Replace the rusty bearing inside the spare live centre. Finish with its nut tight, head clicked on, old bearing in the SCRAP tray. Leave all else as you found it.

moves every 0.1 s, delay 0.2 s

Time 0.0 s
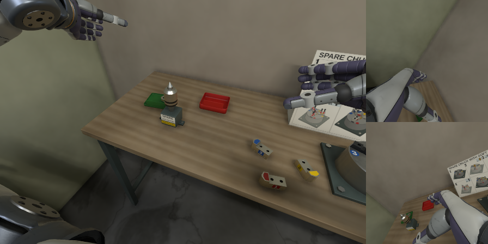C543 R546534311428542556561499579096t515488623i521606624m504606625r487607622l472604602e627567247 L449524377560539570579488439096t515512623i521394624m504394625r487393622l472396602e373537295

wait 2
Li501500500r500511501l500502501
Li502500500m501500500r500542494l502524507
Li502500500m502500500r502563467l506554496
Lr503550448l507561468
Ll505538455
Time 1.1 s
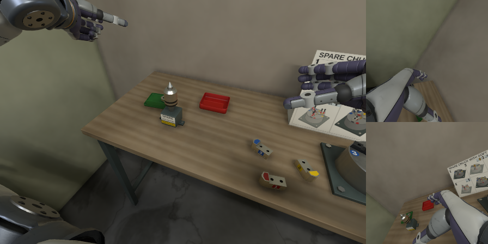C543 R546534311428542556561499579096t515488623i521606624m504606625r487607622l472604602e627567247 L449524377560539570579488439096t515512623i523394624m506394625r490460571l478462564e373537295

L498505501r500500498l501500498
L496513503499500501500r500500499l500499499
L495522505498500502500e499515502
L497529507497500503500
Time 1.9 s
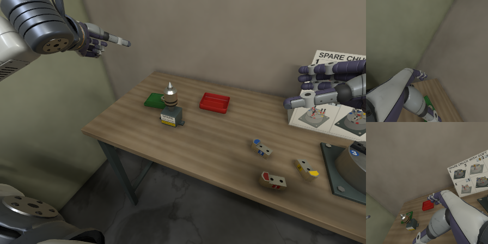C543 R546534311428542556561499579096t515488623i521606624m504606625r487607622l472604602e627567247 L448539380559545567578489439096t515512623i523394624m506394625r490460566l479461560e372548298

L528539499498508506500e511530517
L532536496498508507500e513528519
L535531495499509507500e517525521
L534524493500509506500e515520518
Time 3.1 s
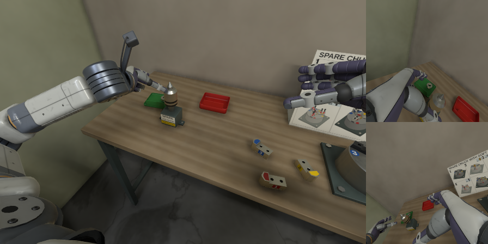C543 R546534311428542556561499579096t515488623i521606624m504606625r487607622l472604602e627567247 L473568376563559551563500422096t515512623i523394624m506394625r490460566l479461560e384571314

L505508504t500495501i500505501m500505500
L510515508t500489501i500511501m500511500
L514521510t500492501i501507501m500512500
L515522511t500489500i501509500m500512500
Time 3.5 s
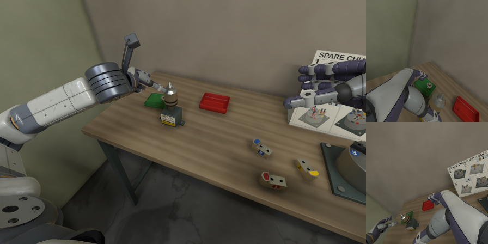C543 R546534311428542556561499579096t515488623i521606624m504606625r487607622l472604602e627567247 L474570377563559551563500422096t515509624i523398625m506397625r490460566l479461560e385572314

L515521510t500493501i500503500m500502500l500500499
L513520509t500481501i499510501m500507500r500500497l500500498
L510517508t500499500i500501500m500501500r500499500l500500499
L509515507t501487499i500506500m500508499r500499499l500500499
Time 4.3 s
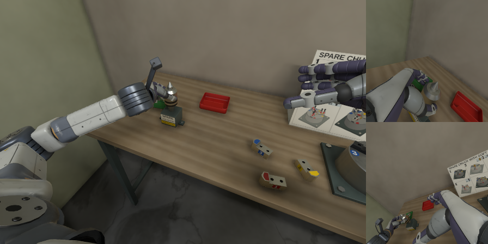C543 R546534311428542556561499579096t515488623i521606624m504606625r487607622l472604602e627567247 L484585384563559551563500422061t515489625i523413626m506413625r490460565l479461559e395585319

Lt500507500
Lt500497500i500503500m500505500
Lt500496500m500505500
Li500503500m500505500
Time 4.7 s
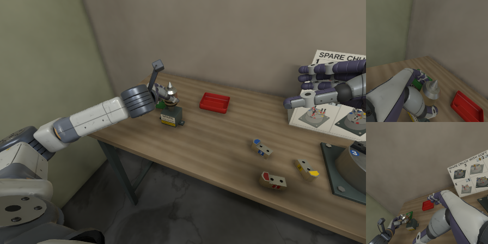C543 R546534311428542556561499579096t515488623i521606624m504606625r487607622l472604602e627567247 L485586385563559551563500422067t515494625i524412626m506412625r490460566l478461560e395585319

Lt500496500i500504500m500505500
Li500504500m500505500
Lt500497500i500504500m500505500
Lt500497500i500504500m500505500
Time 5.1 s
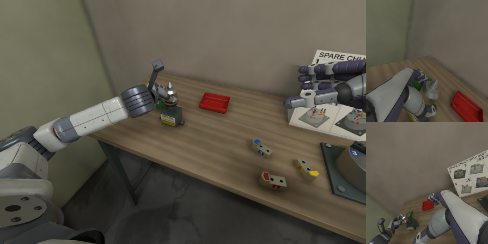C543 R546534311428542556561499579096t515488623i521606624m504606625r487607622l472604602e627567247 L485586384563559551563500422055t515488625i523417626m506419625r490460566l478461560e395585319

Lt500496500i500505500m500505500
Lt500501500i500505500m500500499
Li500506500
Lt500493499i500504499m500505499
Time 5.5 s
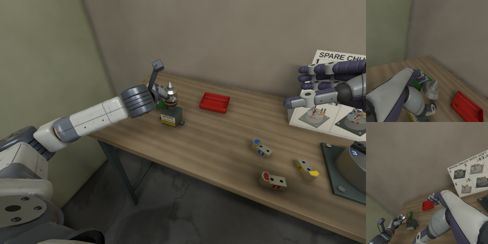C543 R546534311428542556561499579096t515488623i521606624m504606625r487607622l472604602e627567247 L485586384563559551563500422049t515486625i523422626m506423626r490460566l478461560e395585319

Lt502474495i499512497m500514497r500500498l501500498
Lt504458488i498520495m499521494r500500497
Lt505454484i498523494m499523492l501500497
Lt505454483i498525493m499524491r500500497
Lr500500497l501500497
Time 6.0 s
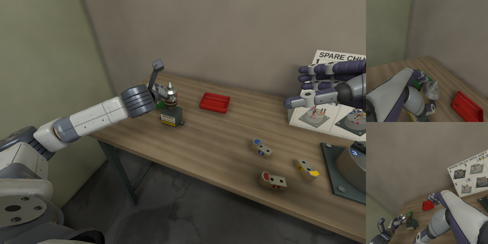C543 R546534311428542556561499579096t515488623i521606624m504606625r487607622l472604602e627567247 L485586385563559551563500422045t515485624i524425625m506424625r490460564l479461558e395585319

hold
Lr500500497l500500498
Ll500500498
Lr499500497l500500498
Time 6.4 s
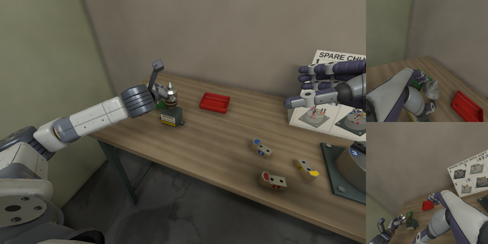C543 R546534311428542556561499579096t515488623i521606624m504606625r487607622l472604602e627567247 L485586384563559551563500422044t515484624i524425625m505424625r491460560l479461554e395585319

L500498501
L500495501
L500491500i497525493r500499499l500499499
L500488500
L500486500
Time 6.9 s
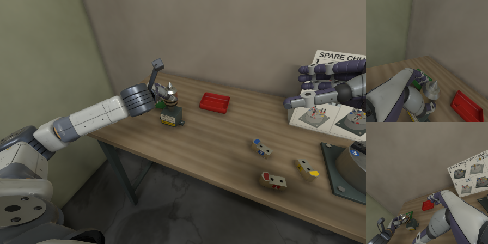C543 R546534311428542556561499579096t515488623i521606624m504606625r487607622l472604602e627567247 L485586384563559550563499422044t514484624i524425625m505425625r490460558l479461552e395585319

L499484499r500499499l500499499
L500488499
L500486500
L499482500t507454482r500498499l500499500
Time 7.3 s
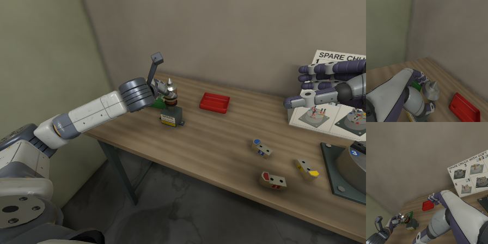C543 R546534311428542556561499579096t515488623i521606624m504606625r487607622l472604602e627567247 L485581385563559551563500422044t513484624i523426625m505425625r490459557l478459551e396584320

L499480499
L500485498
L500492499
hold
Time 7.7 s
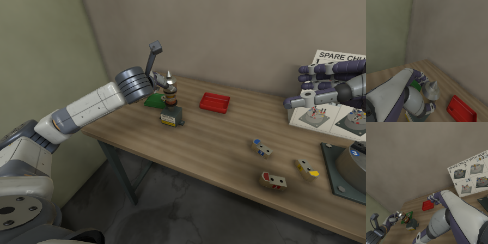C543 R546534311428542556561499579096t515488623i521606624m504606625r487607622l472604602e627567247 L485574385563559551563500422044t513484624i524426625m505425625r490457556l478458551e398582322

hold
L500499499
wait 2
L500499499t508454482
hold
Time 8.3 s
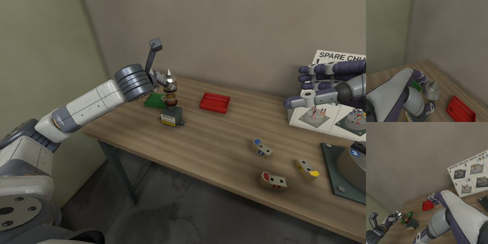C543 R546534311428542556561499579096t515488623i521606624m504606625r487607622l472604602e627567247 L485573385563559551563500422044t513484624i524426625m505425625r490457556l478458551e398582323

hold
L505490496500502500500
L512484492500504500500
L525492485501506500500e517501511
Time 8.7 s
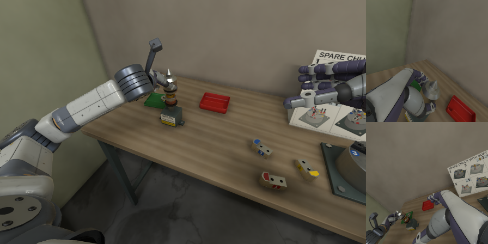C543 R546534311428542556561499579096t515488623i521606624m504606625r487607622l472604602e627567247 L485573384563559551563500422044t514484624i524425625m505425625r490457556l478458551e398582323

L536509478501507500500e521511510
L540524476500508500500e521518506
L538532478500508500500e518521501
L535537480500509500500e515522497
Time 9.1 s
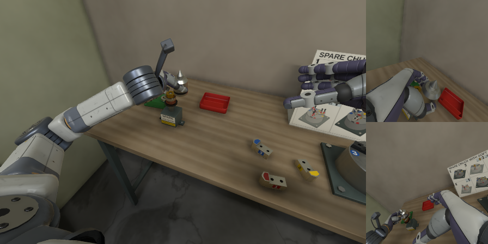C543 R546534311428542556561499579096t515488623i521606624m504606625r487607622l472604602e627567247 L497573377567559545556500417044t515484624i524425625m505425625r490457556l478458551e404584327

L532539481500509500500e512524494
L529541482500508499500e509522492
L526543484500508499500e506520490
L520543488500508500500e501518488
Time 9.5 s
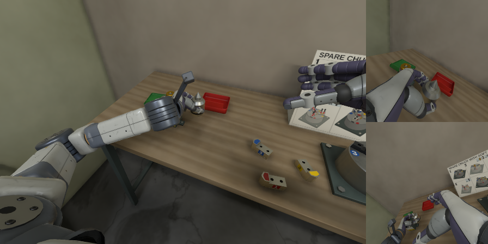C543 R546534311428542556561499579096t515488623i521606624m504606625r487607622l472604602e627567247 L512590369572559536545500411044t515484624i524425625m505425625r490457556l478458551e411593326

L514540491500507500500e498515488
L507528495500504500500e496508492
L502517497500502500500
L500510499500501500500
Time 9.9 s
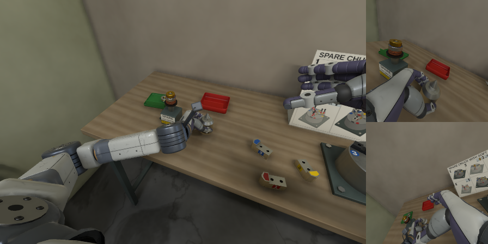C543 R546534311428542556561499579096t515488623i521606624m504606625r487607622l472604602e627567247 L520607364576559529536500407044t515484624i524425625m505425625r490457556l478458551e413601321

L499509500t504464490i498519496m501518494
Lt501487498i499506499m500506498
Lt500501500i500499500m499499500
Lt499503500i500497500m499497500
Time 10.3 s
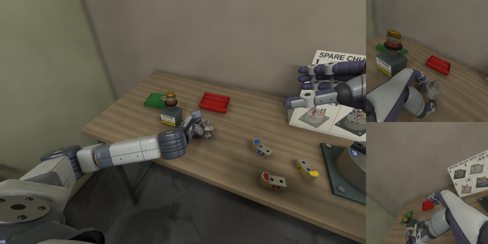C543 R546534311428542556561499579096t515488623i521606624m504606625r487607622l472604602e627567247 L520612364576558528534500406044t515485624i524425625m506425625r490457556l478458551e412603319

Lt500504499i500495500m500495500
L500501500t500513499i500484500m500484500r500502504l501502502
Lt500511500i500489500m501489501r500501504l500501503
Lt500505500m501494500r500502507l501502506
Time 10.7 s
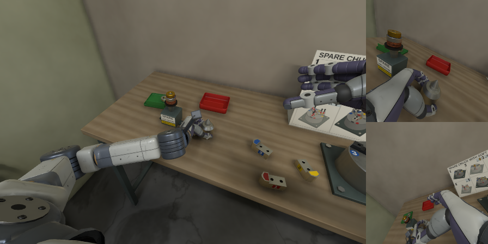C543 R546534311428542556561499579096t515488623i521606624m504606625r487607622l472604602e627567247 L520612364576559528534500406054t515489624i523420626m505420625r490457556l478458551e411603319

Lt500499501i500501500
Lt500497500i500501500r499500503l500500502
Lr500500502l500500502
Lr500500502
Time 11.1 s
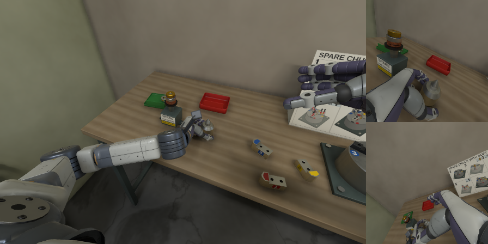C543 R546534311428542556561499579096t515488623i521606624m504606625r487607622l472604602e627567247 L520612364576559528534500406070t515497624i524411626m506411625r490459563l479461557e411603319

hold
Lr500500502l500500501
hold
hold
L500500501
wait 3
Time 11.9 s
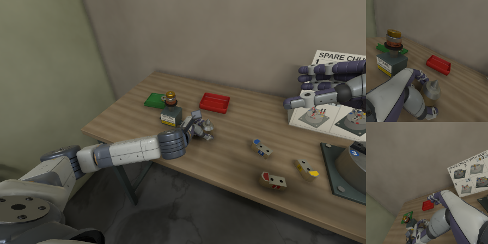C543 R546534311428542556561499579096t515488623i521606624m504606625r487607622l472604602e627567247 L520612364576559528534500406068t515495624i524412626m506411625r490459566l478461559e411603319

L494493498
L489485496500501501500
L485478495501504503500
L484475496502508507500
L482472497503514512500
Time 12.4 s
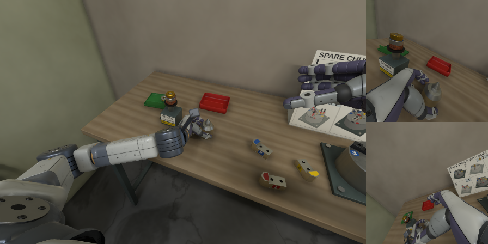C543 R546534311428542556561499579096t515488623i521606624m504606625r487607622l472604602e627567247 L518609363576559528534500406068t515495624i524412626m506411625r490459566l478461559e409601319

L481470499504519516500t500493500i500505500m500506500
L479468502504521519500t500487500i500511500m500512500
L479468506504522519500t500488500i500511500m500512500
L480469509504522519500t500495500i500501500m500502500r500500499
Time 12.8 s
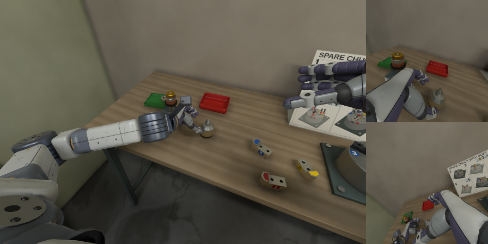C543 R546534311428542556561499579096t515488623i521606624m504606625r487607622l472604602e627567247 L510599362570570517516508402066t515494624i524413626m506413625r490459566l478461559e400588321

L479470512505522519500t501481497i499508499m500508498r500500498l501500499
L480473516505522519500t500498500i500503500m500502500r500501500l501500500
L481475519504521518500t501485497i499512498m500511498r500500498l501500499
L482478523504522519500t499507501i501499500m500499501r500500501l500500501
